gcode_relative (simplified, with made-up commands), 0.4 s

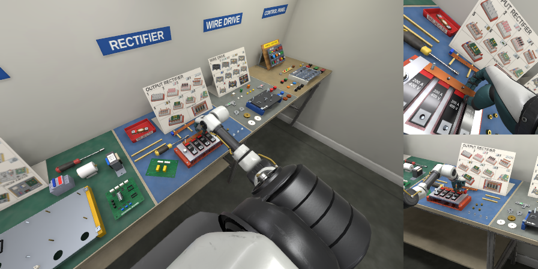R 504 -424 74, 4 1 -100, 100 1 4, 17, tips 16 30 124, 24 62 126, 7 62 126, -10 42 56, -22 41 51. Base. Head -40 48. Camera 52 -56 699, 51 -43 -74, -64 -77 0

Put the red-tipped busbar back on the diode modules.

G91 G1 X0.0 Y0.0 Z0.0 A0.0 B0.0 C0.0 S19.5
M100 (thumb) -1.4 -19.3 5.5
M100 (index) 1.2 9.9 2.3
M100 (middle) 0.9 10.2 4.3
